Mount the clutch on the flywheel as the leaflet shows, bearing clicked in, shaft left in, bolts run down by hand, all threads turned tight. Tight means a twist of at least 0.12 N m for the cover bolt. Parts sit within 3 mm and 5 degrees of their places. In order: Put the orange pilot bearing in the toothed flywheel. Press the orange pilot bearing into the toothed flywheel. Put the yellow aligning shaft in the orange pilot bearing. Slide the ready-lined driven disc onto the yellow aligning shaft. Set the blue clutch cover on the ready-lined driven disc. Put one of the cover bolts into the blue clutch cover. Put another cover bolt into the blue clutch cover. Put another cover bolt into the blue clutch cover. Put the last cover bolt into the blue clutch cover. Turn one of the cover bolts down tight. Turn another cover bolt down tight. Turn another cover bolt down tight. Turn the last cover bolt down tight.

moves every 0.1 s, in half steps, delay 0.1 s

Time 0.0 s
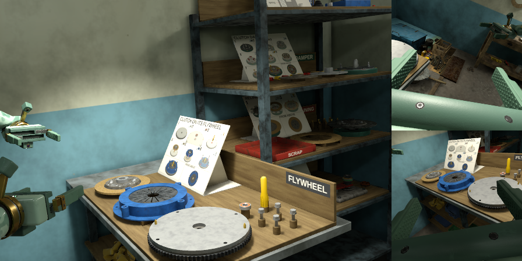C511 R425563440524507597597494476110e356512385 L378556545569509428429490430110e312503538

hold
B501500501
B504499502
B507498503
B511498506
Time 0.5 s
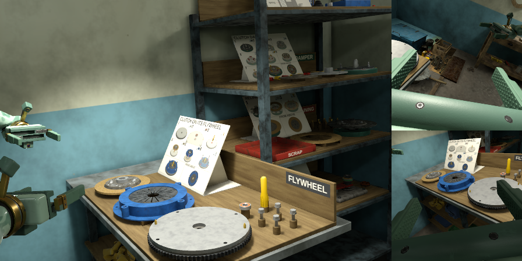C511 R426562441524507597597494476110e358512386 L379556546569509429429490430110e313503539

B515497508
B518496509
B522496511
B524495512
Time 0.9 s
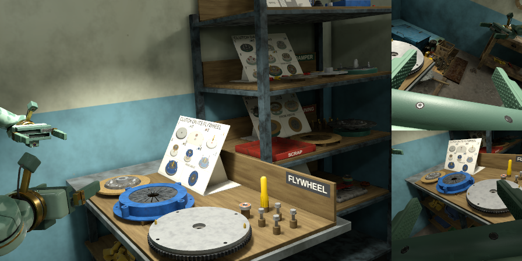C511 R433563446522507597598494479110e364512389 L383556550571509430431490428110e316503541

B527495513
B529495515
B531494516
B532493516
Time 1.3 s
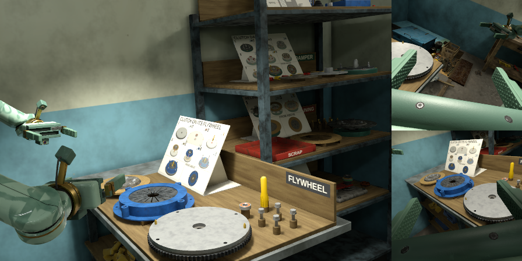C511 R446563457517507598598494484110e381512397 L391556558574509434435490425110e325503546

B534493517
B534494517
B534494517
B534493518
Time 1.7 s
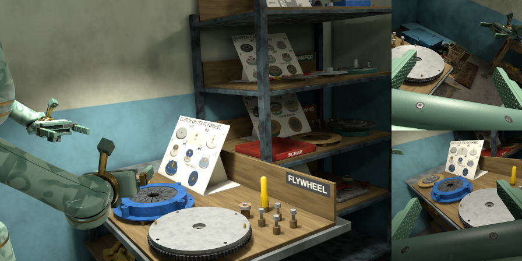C511 R459563469512507599599494489110e398512406 L399556567578509438439490422110e334503552

B534493517
B533494516
B531494516
B528495514
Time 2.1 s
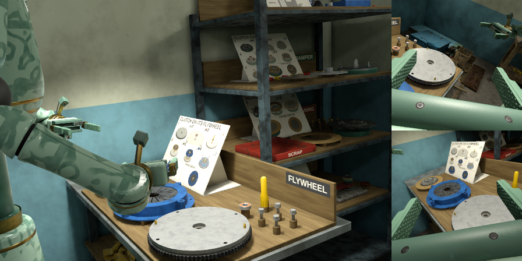C511 R470563480507507600600495493110e410512413 L406556575581509441442490419110e341503556

B526495513
B523495512
B521496511
B517497509
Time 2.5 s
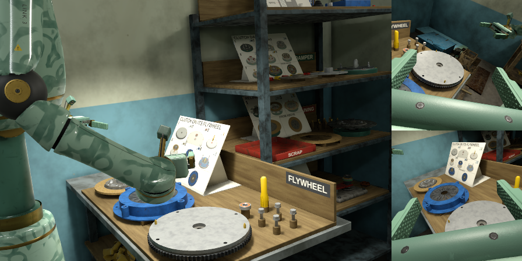C511 R479563490503507600600494497110e422512421 L411556583583509445445490417110e347503561

B514497507
B511498505
B507499503
hold
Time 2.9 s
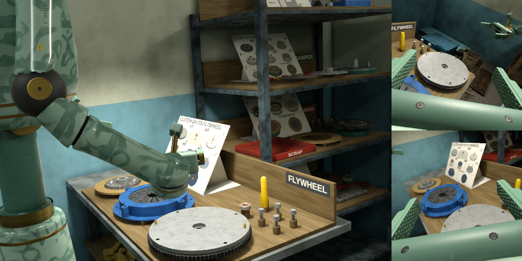C511 R484563496501507600600494499110e429512426 L413556587584509446447490416110e350503564

hold
hold
hold
hold
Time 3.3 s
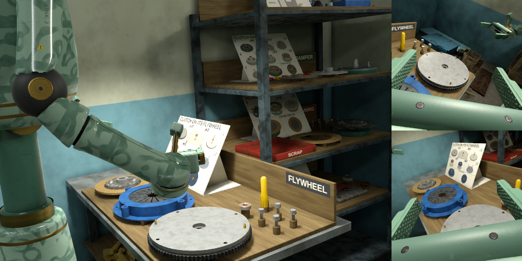C511 R484563496501507600600494499110e430512427 L413556587584509446447490416110e351503565

hold
L500500500502500500500
L498500500506500499500
L498502502510502499500
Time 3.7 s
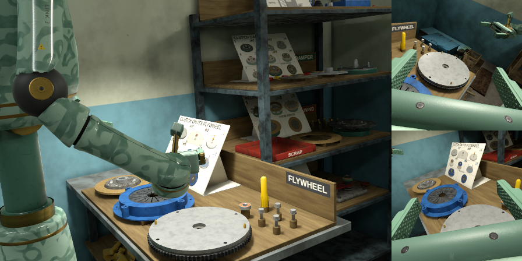C511 R484563496501507600600494499110e430512427 L414557587584509446447491416110e351503565

L497504506516504496500
L497504510524504495500
L498506512531506494500
L496508513537508493500
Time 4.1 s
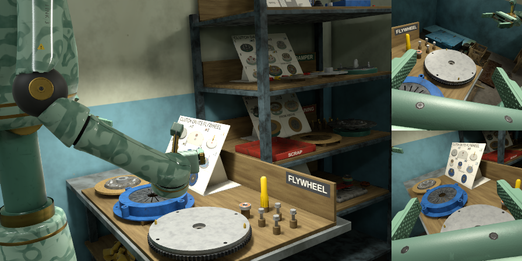C511 R484563496501507600600494499110e430512427 L413558589583516446444509418110e350503565

L494508517543510490500
L493510521549512490500
L493510525553514489500e487494510
L491512527557518488500e485494510
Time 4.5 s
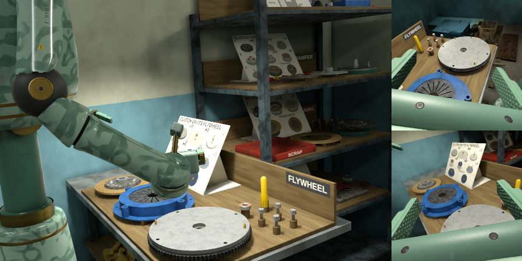C511 R484563496501507600600494499110e430512427 L411560594579530447439542433110e348502567

L490512530563522488500e487496508
L488512534569526487500e487496506
L489510538573530484500e487494508
L487508542575534486500e487494508
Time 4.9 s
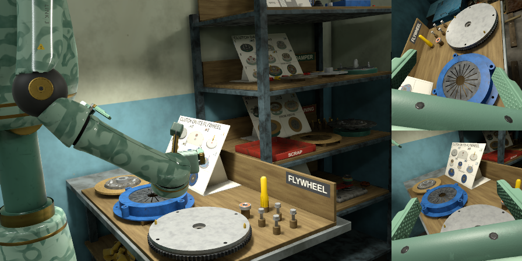C511 R484563496501507600600494499110e430512427 L409563601574548452437574477110e346501569

L488508546577538486500e487494506
L486506548581544487500e485494508
L487502552583550489500e485494508
L487498554583554489500e485494508
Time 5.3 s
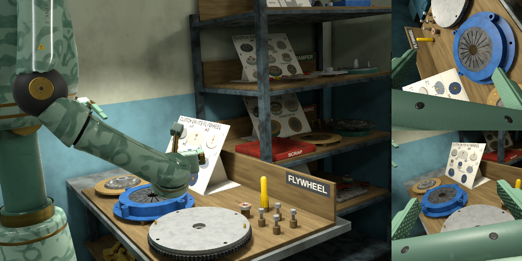C511 R484563496501507600600494499110e430512427 L407564611566565462446576536110e344500570

L487494558584558491500e483494508
L487490558584562495500e485492508
L490484560583564499500e485492506
L492480562583568501500e485492508
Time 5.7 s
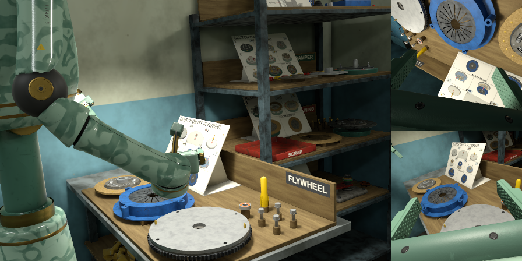C511 R484563496501507600600494499110e430512427 L404562624557580481481535592110e340498572

L494476561581570503500
L496470559580570508500
L497466557576570512500
L501462552575570514500
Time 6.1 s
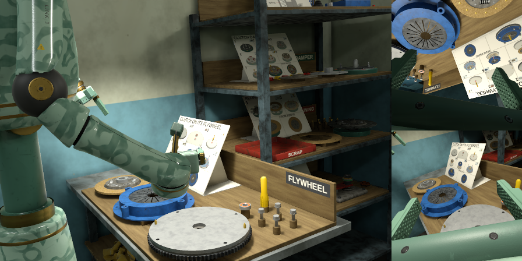C511 R484563496501507600600494499110e430512426 L403557637550586505533476591110e337496574

L503458550573568517500
L504456546569566519500
L507456541565564522500e490494503
L511454537563560522500e492496501
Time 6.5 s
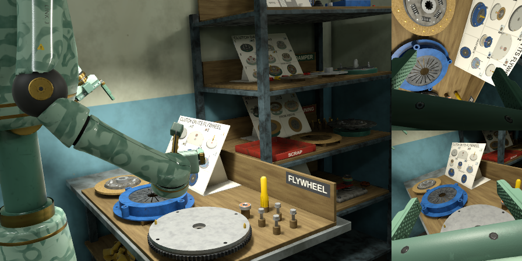C511 R484563496501507600600494499110e430512427 L404546649546584530579446530110e333493576

L510454533559556522500e490494503
L510454527555552523500e490494503
L511456523551548524500e490494503
L513460519547542522500e490494503
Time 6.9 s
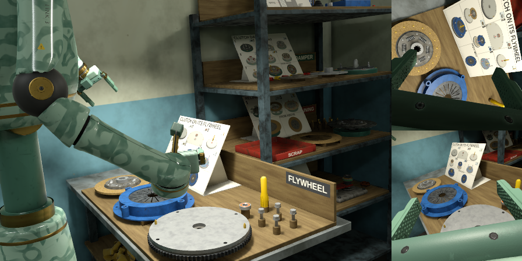C511 R484563496501507600600494499110e430512427 L406536656547575545588461473110e331492577

L512464515541536521500e492496503
L511466511537532519500e494496503
L511468509532528516500e494496501
L509474507528524514500e494496501
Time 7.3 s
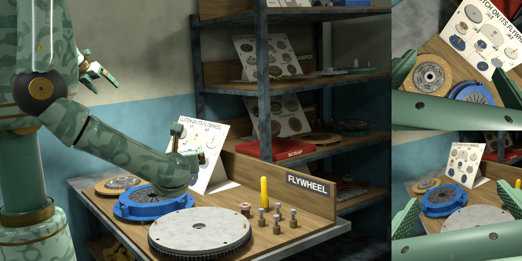C511 R484563496501507600600494499110e430512427 L409528659549568554581487443110e330491578

L507482505522518511500e496498501
L504486503515512508500e496500501
L502490502509506505500e498500500
hold
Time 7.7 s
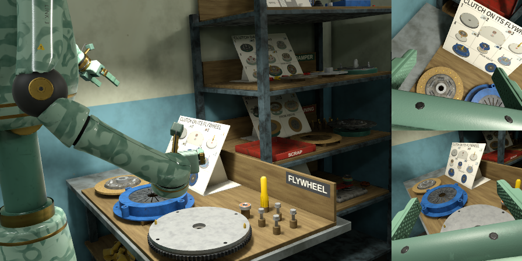C511 R484563496501507600600494499110e430512426 L410525660550565557575500434110e329490578

hold
hold
hold
R498500502499498496500
R499500510499496490500
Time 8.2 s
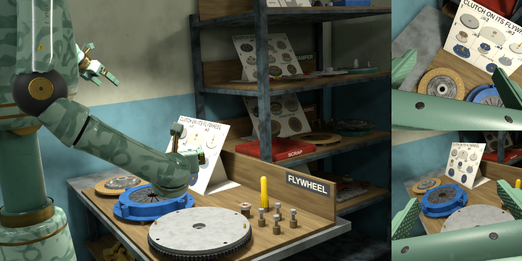C511 R484563496501507600600494500110e430512427 L410525660550564558575500434110e329490578

R498500518496492482500
R496502529494486472500e515502506
R495504537495480460500e523502507
R496504543494476450500e526504513
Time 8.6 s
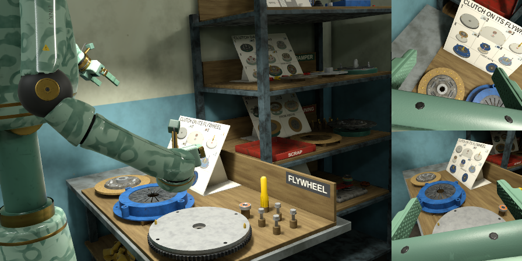C511 R483563502492511599596472511110e433512429 L410525660550564558575500434110e329490578

R494506549492472442500e528504514
R495506555493468434500e533504518
R497506555494462424500e535502520
R499506555497458416500e539500521
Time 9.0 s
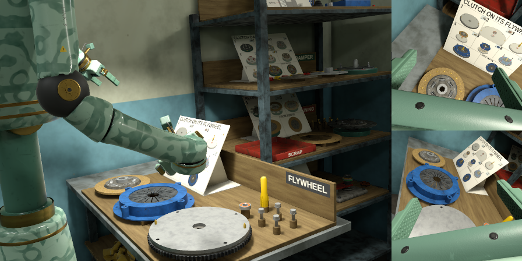C511 R482565513479522595571436530110e438513432 L410525660550565558575500434110e329490578

R503508556500454409500e541500523
R509508553501448403500e544498525
R517504552502442395500e548496526
R525502549504438393500e548492526
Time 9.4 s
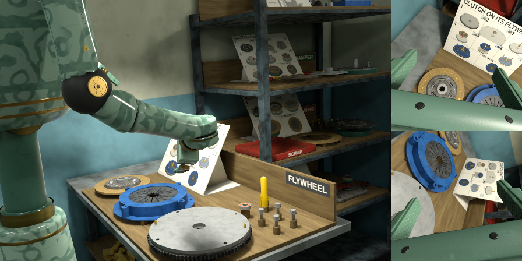C511 R483566525468542585496410543110e447513437 L410525660550565558575500434110e329490578

R532500546506432388500e550490528
R542494545507426386500e550488528
R550488544507424386500e550488528
R556482541505422386500e550484526
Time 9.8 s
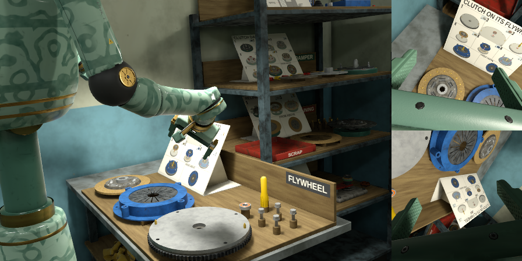C511 R493565537476568569407463505110e461510445 L410525660550565558575500434110e329490578

R560476541502420389500
R566466540500418389500
R568460540496418392500
R566452540492420394500
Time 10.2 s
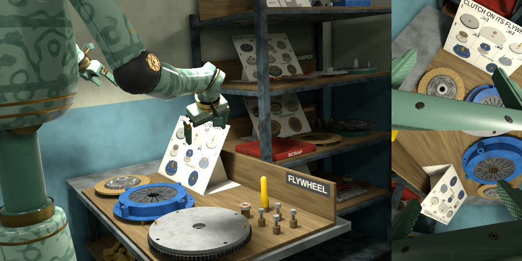C511 R506559546497579561419534452110e470507449 L410525660550565558575500434110e329490578

R563446538489424399500e537480519
R559442537488430405500e531482518
R553440535484434409500e530478516
R547440532483438414500e530476514
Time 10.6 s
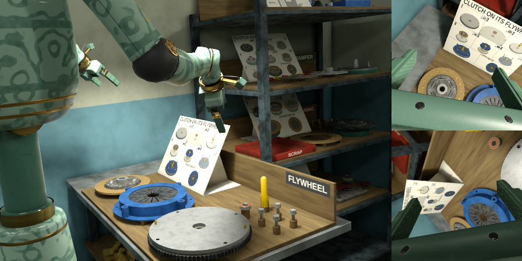C511 R521546555527576560510559420110e481500455 L410525660550565558575500434110e329490578

R540442529482446422500e526478511
R532446526483454430500e523482509
R525450523484460440500e521484507
R521456519485466447500e517486506
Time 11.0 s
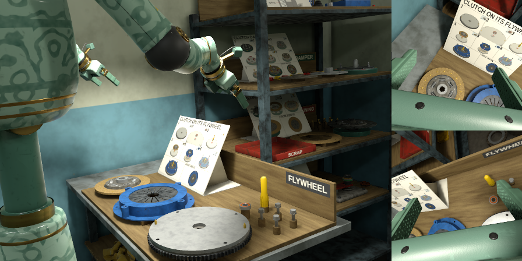C511 R528535561542566562560531426110e485497456 L410525660550565558575500434110e329490578

R516464516486474457500e513488506
R511472511490480467500e511490505
R507482505493488479500
R503488504496494488500
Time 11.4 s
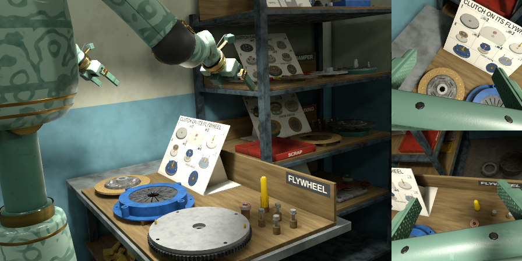C511 R531528564549559565578503438110e488494458 L410525660550565558575500434110e329490578

hold
hold
hold
R500502500 L500500498
R500508500e504504497 L500506498e491496507
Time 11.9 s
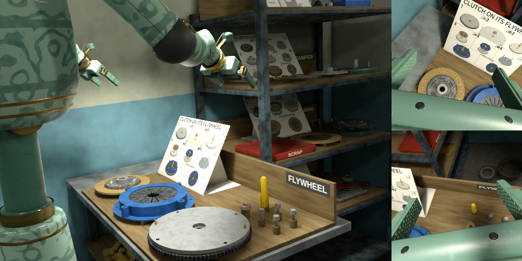C511 R532527564550558565579500439110e489493458 L410525660550565558575500434110e329490578

R500514498e510508497 L500514500e486498514
R500520498e510516497 L500522500e488506514
R500528500e508522499 L500528500e489512511
R500534500e508528499 L500534498500502500500e489518511
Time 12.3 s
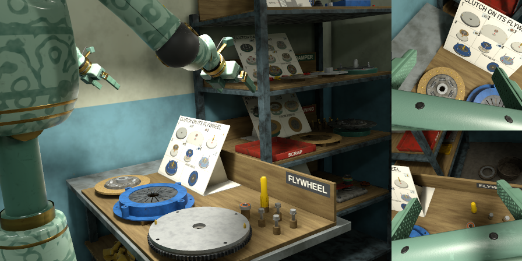C511 R532531564550558565579500439110e490495458 L410529660550565558575500434110e327491580

R500540498e508532499 L500540498e491524509
R500548498e506534499 L498546500e493528509
R500548500e504536499 L500546500e495528509
R500544500e504536499 L500544498e495530507
